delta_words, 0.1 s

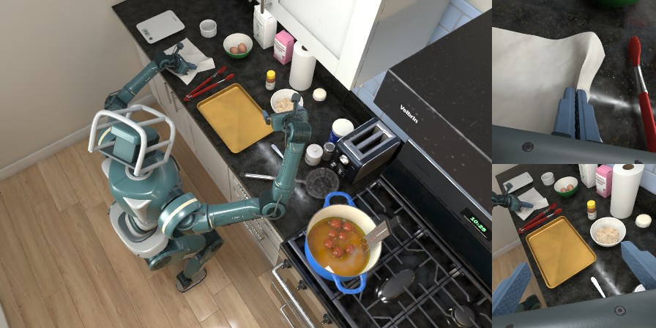R 116 1087 794, -17 58 80, 98 0 21, 109. L -270 1455 1335, 58 69 44, 61 -1 -79, 2. Base. Camera 2399, -1 88 47, 100 1 0

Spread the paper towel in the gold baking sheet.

R right 0 L left 4 up 31 away 10 ccw 1 open 3
